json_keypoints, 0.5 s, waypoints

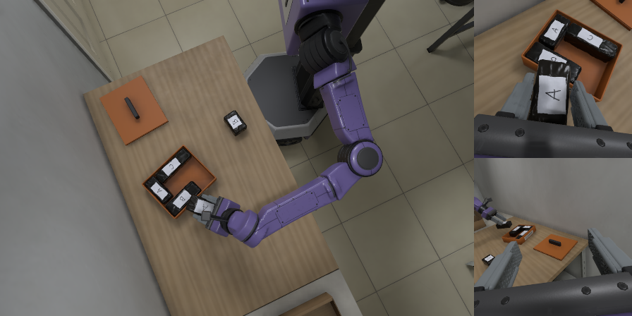R 498 -144 292, 45 89 -9, 89 -45 2, 94. L 437 594 114, 61 -35 -71, -51 -86 -1, 52. Base. Camera 345 643 1118, -3 -18 -98, -99 12 0
{"right": {"points": [443.6, -250.4, 303.2, 446.7, -118.1, 291.2, 548.5, -169.4, 293.3]}, "left": {"points": [364.3, 636.0, 199.6, 418.8, 562.7, 113.8, 455.5, 625.1, 114.3]}, "base": [0.0, 0.0, 0.000]}

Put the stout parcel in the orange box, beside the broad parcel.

{"right": {"points": [443.6, -250.7, 303.1, 446.7, -118.4, 291.2, 548.4, -169.7, 293.3]}, "left": {"points": [398.2, 543.9, 192.7, 425.5, 457.7, 107.1, 477.3, 499.2, 107.6]}, "base": [-0.1, 0.0, -0.001]}
